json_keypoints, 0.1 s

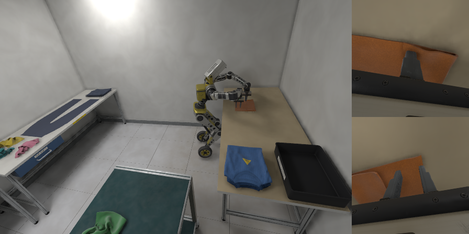R 359 -200 857, 0 0 -100, -98 21 0, 36. L 512 9 821, 0 0 -100, 98 -21 0, 0. Base. Camera -172 -1970 1913, -11 84 -54, 99 5 -13
{"right": {"points": [358.3, -199.4, 976.7, 386.1, -205.5, 856.8, 331.6, -193.7, 856.6]}, "left": {"points": [512.4, 9.1, 941.5, 522.2, 6.8, 821.5, 502.7, 11.0, 821.5]}, "base": [0.0, 0.0, 0.000]}

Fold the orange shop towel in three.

{"right": {"points": [358.3, -199.4, 976.7, 386.2, -205.5, 856.9, 331.6, -193.7, 856.6]}, "left": {"points": [511.0, 11.5, 939.5, 520.8, 9.2, 819.5, 501.1, 13.4, 819.5]}, "base": [0.0, 0.1, 0.000]}
